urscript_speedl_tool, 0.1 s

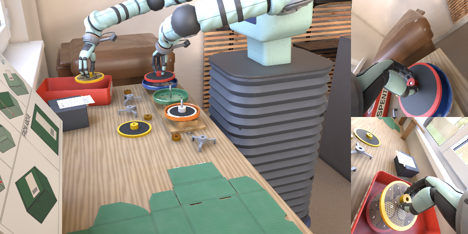R -344 422 1324, 0 100 0, -41 0 -91, 18, tips 13 23 104, 20 54 105, 5 54 105. L -70 442 1387, 0 100 0, 58 0 -81, 17, tips 12 -23 104, 20 -51 105, 5 -54 105. Base. Camera 529, -1 42 91, 100 2 0

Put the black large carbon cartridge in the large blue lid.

speedl(in_tool([-0.002, 0.000, 0.046, 0.00, 0.00, 0.00]), a=5) # right
rq_move(245) # right
set_thumb([0.000, 0.000, 0.000]) # right
set_index([0.000, 0.000, 0.000]) # right
set_middle([0.000, 0.000, 0.000]) # right
speedl(in_tool([-0.002, -0.003, 0.071, 0.00, 0.00, 0.00]), a=5) # left
rq_move(248) # left
set_thumb([0.000, 0.000, 0.000]) # left
set_index([0.000, 0.000, 0.000]) # left
set_middle([0.000, 0.000, 0.000]) # left
set_base([0.000, 0.000, 0.00])
